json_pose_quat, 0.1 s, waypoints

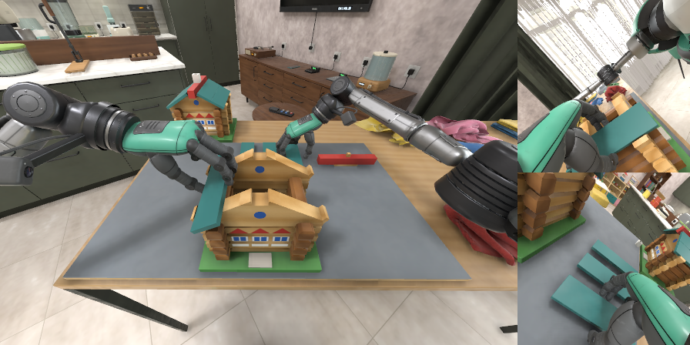R 653 -119 32, 0 0 -100, 0 100 0, 57, tips 15 11 124, 24 83 125, 7 83 125, -10 40 66, -22 39 59. L 404 76 165, 1 -50 -87, 0 87 -50, 43, tips 15 -17 124, 24 -75 125, 7 -75 125, -10 -43 56, -22 -41 51. Base. Head 0 29. Camera 198 0 377, 73 0 -68, 0 -100 0
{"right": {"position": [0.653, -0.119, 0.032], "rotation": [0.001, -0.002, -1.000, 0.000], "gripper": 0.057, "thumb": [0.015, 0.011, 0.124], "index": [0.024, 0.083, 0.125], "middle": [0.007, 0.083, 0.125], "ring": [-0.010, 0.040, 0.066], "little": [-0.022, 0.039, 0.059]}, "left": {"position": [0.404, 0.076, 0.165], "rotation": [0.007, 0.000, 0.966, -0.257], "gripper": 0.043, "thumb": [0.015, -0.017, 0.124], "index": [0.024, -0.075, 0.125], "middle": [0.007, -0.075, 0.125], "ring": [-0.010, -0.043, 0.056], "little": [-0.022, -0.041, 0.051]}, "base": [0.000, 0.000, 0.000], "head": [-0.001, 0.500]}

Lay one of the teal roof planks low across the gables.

{"right": {"position": [0.654, -0.119, 0.032], "rotation": [0.000, -0.004, -1.000, 0.003], "ring": [-0.010, 0.041, 0.065], "little": [-0.021, 0.039, 0.060]}, "left": {"position": [0.405, 0.077, 0.164], "gripper": 0.027, "thumb": [0.016, -0.030, 0.122], "index": [0.023, -0.068, 0.124], "middle": [0.006, -0.068, 0.124], "little": [-0.021, -0.040, 0.053]}, "head": [-0.004, 0.501]}
